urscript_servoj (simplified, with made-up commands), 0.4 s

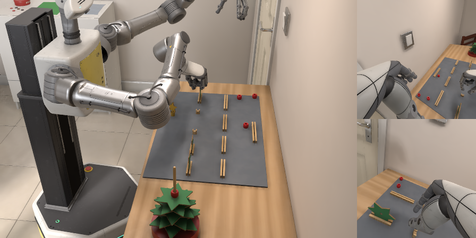R joints 84 37 -54 112 -123 90 -91, 550 65 121, 4 28 -96, 100 4 5, 6, tips 16 35 135, 17 66 135, 7 47 80, -11 43 72. L joints 77 66 -18 81 106 -100 20, 639 332 349, -22 -37 -90, -86 52 0, 104, tips 9 10 133, 25 -112 135, 6 -113 135, -11 -113 131. Torso joints 530. Base. Camera 749 -1334 893, -16 82 -55, 98 19 -1
right: servoj([1.4719, 0.6433, -0.9412, 1.9473, -2.1444, 1.5684, -1.5850])
right: rq_move(240)
right: set_thumb([0.016, 0.035, 0.135])
right: set_index([0.017, 0.066, 0.135])
right: set_middle([0.007, 0.047, 0.080])
right: set_ring([-0.011, 0.043, 0.072])
left: servoj([1.3391, 1.1550, -0.3157, 1.4161, 1.8523, -1.7448, 0.3411])
left: rq_move(0)
left: set_thumb([0.009, 0.010, 0.133])
left: set_index([0.025, -0.112, 0.135])
left: set_middle([0.006, -0.113, 0.135])
left: set_ring([-0.011, -0.113, 0.131])
set_torso([0.530])
set_base([0.000, 0.000, 0.0000])

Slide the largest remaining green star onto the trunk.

right: servoj([1.5004, 0.4847, -0.9708, 1.8494, -2.2313, 1.5645, -1.5403])
right: rq_move(242)
right: set_index([0.017, 0.067, 0.136])
right: set_ring([-0.011, 0.043, 0.071])
left: servoj([1.3356, 1.1549, -0.3156, 1.4223, 1.8520, -1.7415, 0.3440])
left: set_middle([0.007, -0.113, 0.135])
set_torso([0.532])
set_base([0.000, 0.000, -0.0001])
